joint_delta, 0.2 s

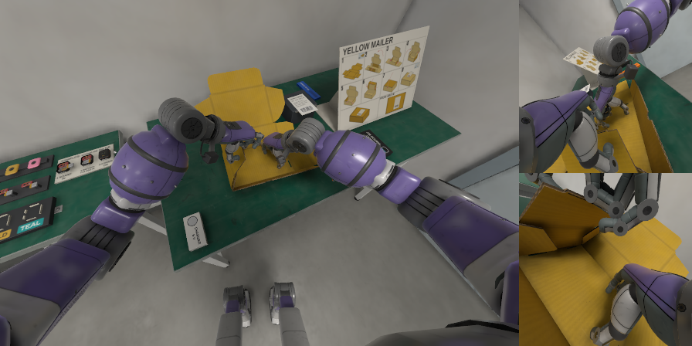R joints 61 34 -57 96 37 -56 19, 519 -76 796, 0 0 -100, 84 54 0, 45, tips 15 4 122, 15 86 124, 6 44 74, -10 40 66. L joints 52 23 -34 113 47 -77 -10, 464 12 902, 5 -8 -100, -54 84 -10, 29, tips 16 -16 107, 16 -77 107, 6 -44 74, -10 -40 66. Torso joints 448. Base. Head -4 59. Camera 144 -5 1317, 52 -4 -86, -7 -100 0

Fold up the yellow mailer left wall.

R507486490472508489490507t500500500i501514499m500500500 L493524516514522500492499t501501498i500500500m500500500r500500500 B500500500
